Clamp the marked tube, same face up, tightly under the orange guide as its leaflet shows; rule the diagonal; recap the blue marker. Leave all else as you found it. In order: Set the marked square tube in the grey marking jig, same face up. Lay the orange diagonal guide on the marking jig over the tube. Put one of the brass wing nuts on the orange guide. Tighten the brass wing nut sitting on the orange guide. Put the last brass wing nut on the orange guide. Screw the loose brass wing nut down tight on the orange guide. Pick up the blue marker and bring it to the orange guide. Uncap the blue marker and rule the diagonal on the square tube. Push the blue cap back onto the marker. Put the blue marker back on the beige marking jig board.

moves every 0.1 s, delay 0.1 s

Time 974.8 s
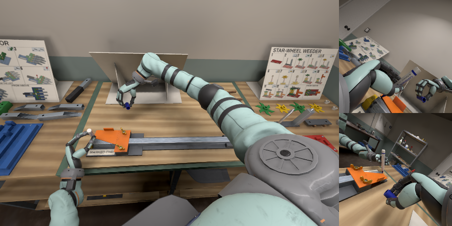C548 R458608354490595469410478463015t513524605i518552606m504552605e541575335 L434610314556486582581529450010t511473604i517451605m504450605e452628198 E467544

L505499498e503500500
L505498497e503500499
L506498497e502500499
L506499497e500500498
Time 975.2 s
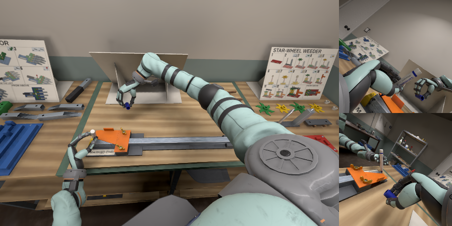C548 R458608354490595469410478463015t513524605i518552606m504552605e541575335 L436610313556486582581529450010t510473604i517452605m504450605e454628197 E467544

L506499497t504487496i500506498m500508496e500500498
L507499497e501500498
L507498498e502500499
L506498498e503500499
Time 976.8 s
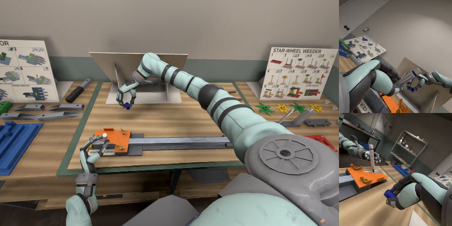C548 R458608354490595469410478463015t513524605i517552606m504552605e541575335 L447610310556486582581529450010t511473604i518452605m503450605e458628193 E467544

L507499497e506499500
L506497497e504499499
L503494497e499500499
L501491497501501501500e492501499
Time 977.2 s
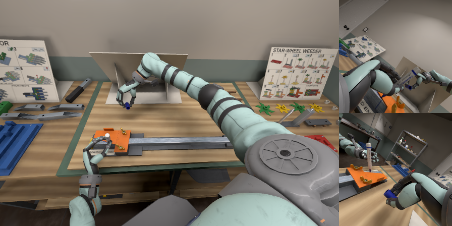C548 R458608354490595469410478463015t513524605i517552606m504552605e541575335 L450610310556486582581529450010t512473604i518451605m503450605e461627192 E467544

L500488501500503505500e475502501
L501487505500507509500t500487496i500508497m501505498e456501505
L502489506500513517500e432496510
L502493507499517524500
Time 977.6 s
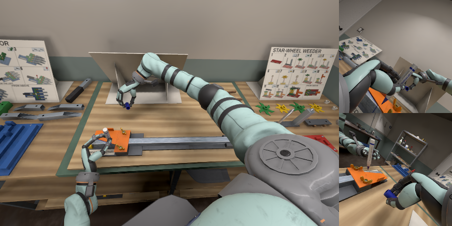C548 R458608354490595469410478463015t513524605i517552606m504552605e540575335 L451606310561490579576535445009t515473605i518451606m503452604e450628192 E467544

L502495507498519526500
L503495508498520527500
L504494508499520527500
L505494508499520527500
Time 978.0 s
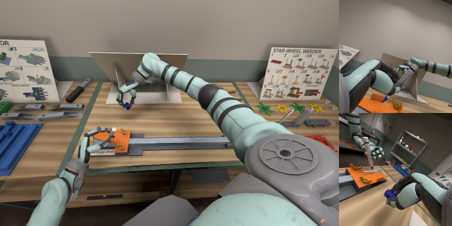C548 R458608354490595469410478463015t513524605i517552606m504552605e541575335 L453605313577514562547554430009t515473605i518451605m504452604e415618200 E467544

Rt500515495i500491497 L505495507498519526500t499487495
R501498499 L503495506498517523500
L501496503499510514500
hold
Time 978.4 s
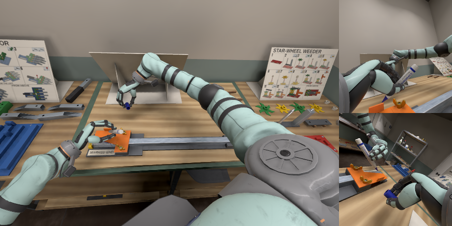C548 R459608353490595469410478463015t513524605i518552606m504552606e541575335 L455605316579549536498562421009t514473604i518451605m504452604e395600214 E467544

hold
L501498499
L502498500500501501500
L506496504502507505500t500485495m500506497
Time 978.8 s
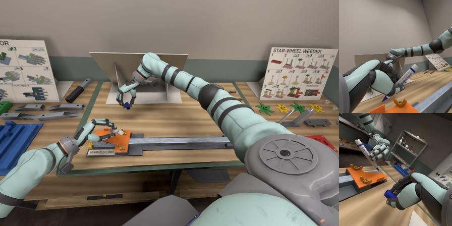C548 R459608354490595469410478463015t512524604i518552606m504552606e541575335 L455604317578553534493561421009t514473604i518451605m504451604e394597216 E467544

L510493508504514509500
L514491512505519512500
L518490516506523514500e510481546
L521492521506524515500e517476554
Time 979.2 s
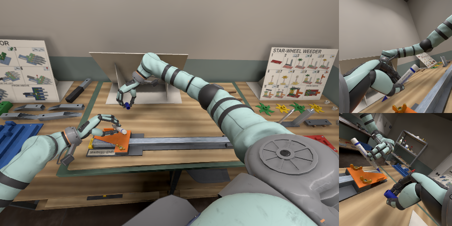C548 R459608354490595469410478463015t512524604i518552606m504552606e541575335 L459603320576561522471563428009t514473604i518451605m504451604e396595225 E467544

L523494524506523515500e526474555
L521495522505519513500
L516497517504514509500
L508498508502507505500
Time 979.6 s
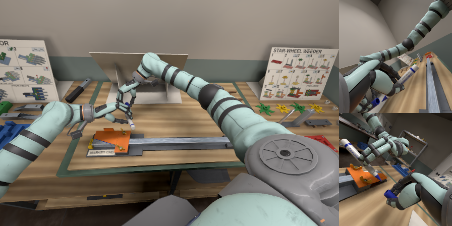C548 R459608353490595469410478463015t512524604i518552606m504552606e541575334 L467601329566575503437558449009t513473604i518451605m504451604e405584247 E467544

L502498501
hold
hold
R501498497t502517495i500490497m500494497 L498501499502500501500t500484495i499509497
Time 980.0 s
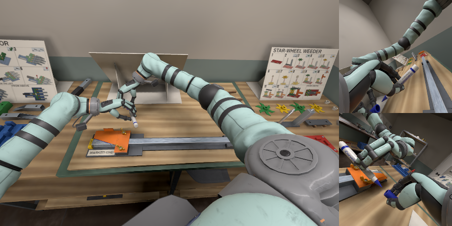C548 R459608353490595469410478463015t512524604i518552606m504552606e541575334 L469601332563577500431556454009t513473604i518451605m504451604e409582252 E467544

R502498496t503519494i500489496 L497504500503500502500t500483495m500507497
R504496492m500493497 L499503500502500501500t500483494i499510496
R505495487 L500500499
R506495485
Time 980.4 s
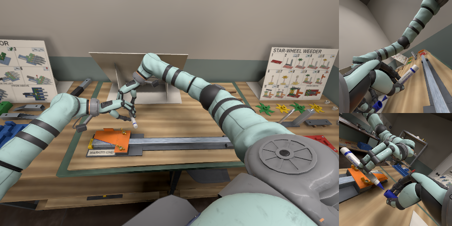C548 R459608352490595469410478463015t513525604i519552606m504552605e543576334 L469603332562578502430556456009t513473604i518451605m504451605e409582252 E467544

R506495486
R506495488
R504496489
R502497493
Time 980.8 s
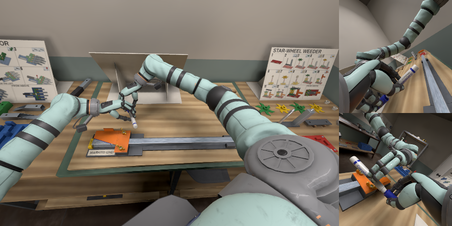C548 R462606347490595470410478463015t513525605i519552605m504552605e549577334 L469603332562578502430557456009t513473604i518451605m503451605e409582252 E467544

hold
hold
R500499500
R499500501t506519494
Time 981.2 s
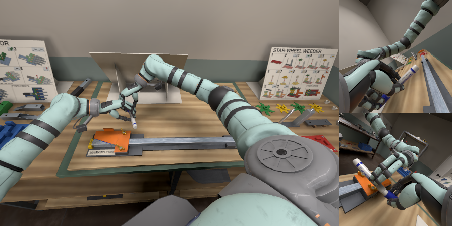C548 R463606345490595469410478463015t511525604i519551605m504553606e550577334 L469603332562578502430557456009t513473604i518451605m503451605e409582252 E467544

R498499502
R498499501
R499499500
R500498499500500500500
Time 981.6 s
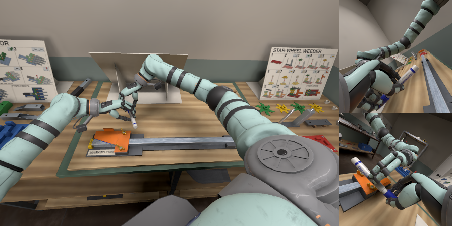C548 R462606346490595469410478463015t514524605i519552605m504552605e549577334 L468603332562578502430556456009t513473604i518451605m503451605e409582252 E467544

R500498499
hold
hold
R501498499
R502498499
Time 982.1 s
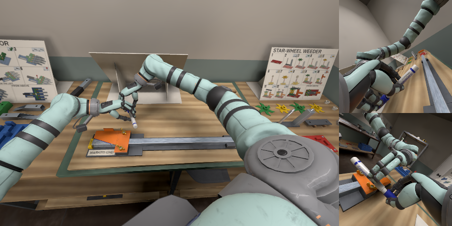C548 R462606347490594469410478463015t514524605i519552605m504552605e549577334 L469603332562578502430556456009t513473604i518451605m503451605e409582252 E467544

R502498498
R501498497
R501498496
R502497495
